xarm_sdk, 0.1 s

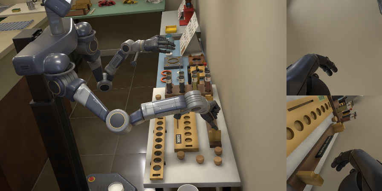R 705 -180 122, 50 0 -87, 2 100 1, 60, tips 15 9 124, 24 84 125, 6 85 125, -10 40 66, -21 39 60. L 528 204 329, 92 16 -35, -36 70 -62, 60, tips 15 -9 124, 24 -84 125, 6 -84 125, -10 -40 66, -22 -39 59. Base. Camera 553 -1297 929, -11 86 -50, 99 7 -11
right.set_servo_cartesian([705.0, -179.7, 122.1, 179.6, 30.0, 178.8])
right.set_gripper_position(530)
right.move_thumb(15.0, 9.4, 124.3)
right.move_index(23.6, 84.0, 125.3)
right.move_middle(6.3, 84.5, 125.4)
right.move_ring(-10.0, 40.1, 66.4)
right.move_little(-20.9, 39.1, 59.8)
left.set_servo_cartesian([528.0, 204.3, 329.0, -119.6, 44.7, -102.0])
left.set_gripper_position(529)
left.move_thumb(15.0, -9.3, 124.4)
left.move_index(23.8, -84.1, 125.3)
left.move_middle(6.1, -84.1, 125.3)
left.move_ring(-10.1, -40.0, 65.7)
left.move_little(-21.5, -38.9, 59.3)
base.move(0.0, 0.0, 0.0)

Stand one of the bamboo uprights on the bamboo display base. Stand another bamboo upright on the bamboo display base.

right.set_servo_cartesian([704.9, -179.9, 121.9, 179.6, 30.0, 178.7])
right.set_gripper_position(533)
right.move_thumb(15.1, 9.6, 124.3)
right.move_index(23.6, 83.5, 125.3)
right.move_middle(6.1, 84.7, 125.3)
right.move_ring(-10.2, 39.5, 65.9)
right.move_little(-21.1, 38.9, 59.6)
left.set_servo_cartesian([540.5, 197.7, 325.2, -122.4, 45.7, -105.5])
left.set_gripper_position(531)
left.move_thumb(15.1, -9.4, 124.4)
left.move_index(23.8, -84.3, 125.3)
left.move_middle(6.2, -83.5, 125.3)
left.move_ring(-10.3, -40.1, 66.0)
left.move_little(-21.3, -38.9, 59.1)
